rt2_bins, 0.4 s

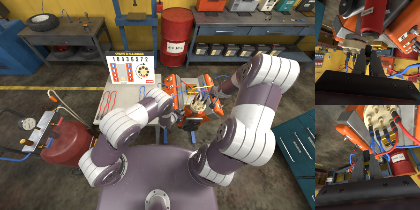R 483 -372 1135, 49 -21 -84, 40 92 0, 15. L 434 -175 997, 61 -59 -53, 69 72 -1, 15. Base. Head 0 57. Camera 12 -2 1748, 54 0 -84, 0 -100 0

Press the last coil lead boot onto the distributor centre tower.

0 128 128 128 128 128 128 253 128 128 119 128 128 127 255 128 128 128 128 128
